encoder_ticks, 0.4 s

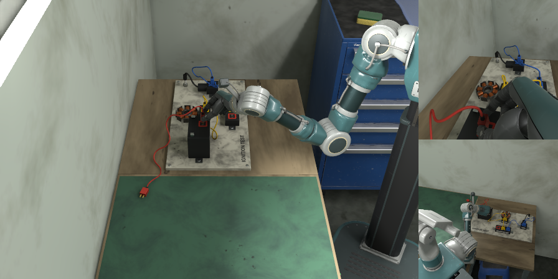R joints 13 10 43 113 -49 -92 100, 320 -604 134, 35 -60 -72, -85 -52 2, 6, tips 14 31 124, 16 60 126, 7 45 63, -10 43 56, -22 42 51. Torso joints 739. Base. Camera 1387 66 1096, -65 -40 -65, -52 86 -1
2196,2158,2537,3334,1492,997,3190,6,14,31,124,16,60,126,7,45,63,-10,43,56,-22,42,51,739,0,0,2048

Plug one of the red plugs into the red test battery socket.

2204,2157,2532,3319,1468,989,3206,0,16,45,119,18,46,120,7,45,63,-10,43,56,-21,41,52,739,0,0,2048
